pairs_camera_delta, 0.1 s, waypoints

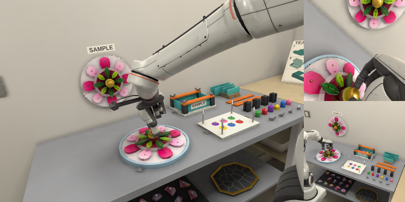R 8 122 729, 30 88 38, -23 -32 92, 12, tips 24 43 154, 25 88 157, 9 64 89, -15 60 80, -31 60 72. Base. Camera 426, -11 -93 -34

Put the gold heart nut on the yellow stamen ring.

position x=+0 y=+0 z=+1 rotation rx=+0.0 ry=+0.0 rz=-0.2 grip=-12 thumb thumb_x=+1 thumb_y=+6 thumb_z=-2 index index_x=+1 index_y=-7 index_z=-3 middle middle_x=+0 middle_y=+0 middle_z=+0 ring ring_x=+0 ring_y=+1 ring_z=-1 little little_x=+1 little_y=+0 little_z=+0 | base forward=+0 left=+1 turn_left=+0.0
